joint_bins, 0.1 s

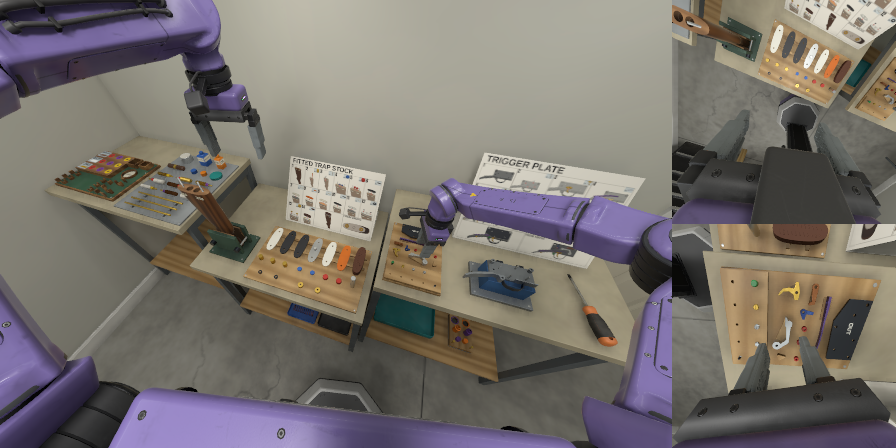R joints 109 39 50 90 86 76 -71, 546 -227 946, -1 -1 -100, 100 4 -1, 43. L joints 151 25 28 76 0 -106 52, 545 263 1257, 0 0 -100, 0 -100 0, 94. Torso joints 817. Base. Camera 127 7 1529, 64 6 -77, 9 -100 0

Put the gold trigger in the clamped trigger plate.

122 120 130 121 129 126 135 115 128 128 128 128 128 128 128 255 128 128 128 128
